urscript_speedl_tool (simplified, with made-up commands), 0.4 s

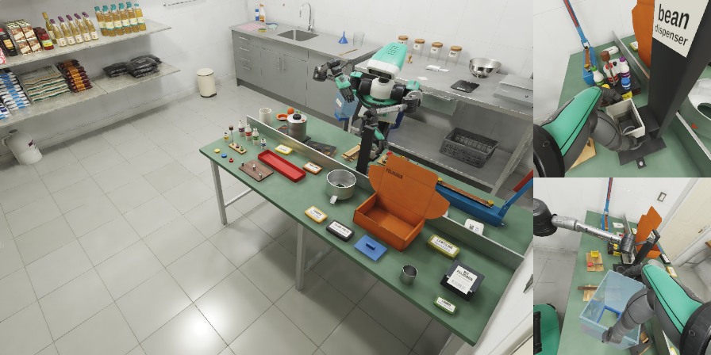R 493 889 1893, 27 96 8, 29 0 -96, 96, tips 16 -21 118, 21 108 123, 3 109 125, -13 109 121, -28 105 102. L 594 1087 1556, -30 91 -28, -70 -1 72, 65, tips 16 -6 124, 24 -86 125, 6 -86 125, -10 -43 56, -22 -42 51. Base. Camera 2076, -2 63 77, 100 3 0

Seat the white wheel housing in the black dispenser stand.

right: speedl(in_tool([-0.042, -0.013, 0.229, 0.00, 0.00, 0.00]), a=5)
right: rq_move(0)
right: set_thumb([-0.001, -0.002, -0.001])
right: set_index([0.000, 0.000, 0.000])
right: set_middle([0.002, 0.002, 0.000])
right: set_ring([0.000, 0.000, 0.000])
right: set_little([0.000, 0.000, 0.000])
left: speedl(in_tool([-0.001, -0.001, -0.035, 0.00, 0.00, 0.00]), a=5)
left: rq_move(59)
left: set_thumb([0.000, 0.009, 0.000])
left: set_index([0.000, -0.012, 0.000])
left: set_middle([0.000, -0.014, 0.000])
left: set_ring([0.000, 0.005, 0.013])
left: set_little([0.000, 0.004, 0.012])
set_base([0.000, 0.000, 0.000])
